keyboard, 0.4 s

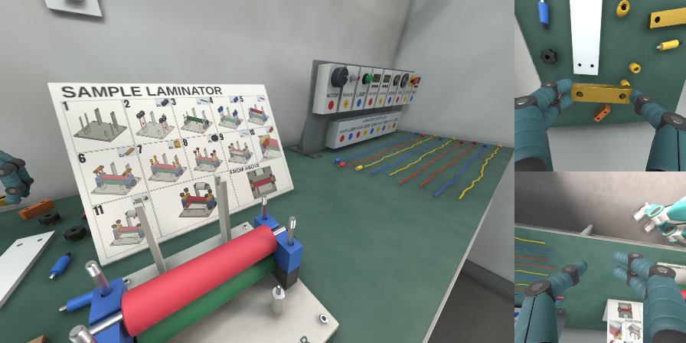R 382 -10 188, 0 100 0, -70 0 -71, 34, tips 0 -26 145, 12 25 147, -12 25 147. L -455 163 234, -1 100 1, -90 0 -44, 74, tips 0 47 145, 12 -44 146, -12 -44 147. Base. Head 0 26. Camera 266, 0 44 90, 100 0 0

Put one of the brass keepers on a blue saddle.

R> x1 L> d90 r27 s30 e23 x15
